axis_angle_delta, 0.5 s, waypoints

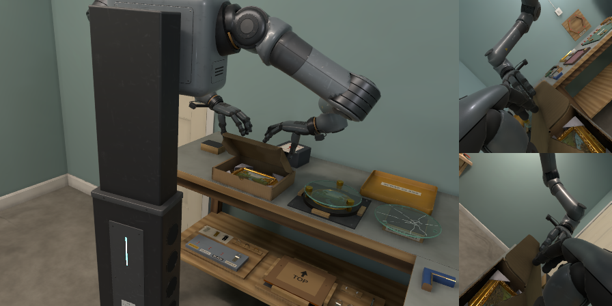R 382 -259 179, 11 41 -91, 9 90 42, 88, tips 17 -5 124, 28 99 125, 6 99 124, -17 99 121. L 432 -72 178, -9 -42 -90, 30 85 -43, 88, tips 16 6 124, 28 -98 125, 6 -99 125, -17 -99 121. Base. Camera -837 -493 622, 88 30 -36, 35 -93 7

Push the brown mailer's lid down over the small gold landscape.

right position: 0.5 0.4 -0.7; rotation: 0.39 0.06 -0.92 9.5; thumb: 0.0 0.1 0.0; index: 0.0 0.0 0.0; middle: 0.0 0.0 0.0; ring: 0.0 0.0 0.0
left position: 0.1 -0.5 -0.6; rotation: -0.32 0.23 0.92 9.2; gripper: 8.8; thumb: 0.0 -0.1 0.0; index: 0.0 0.0 0.0; middle: 0.0 0.1 0.0; ring: 0.0 0.0 0.0
base: 0.0 0.0 0.0
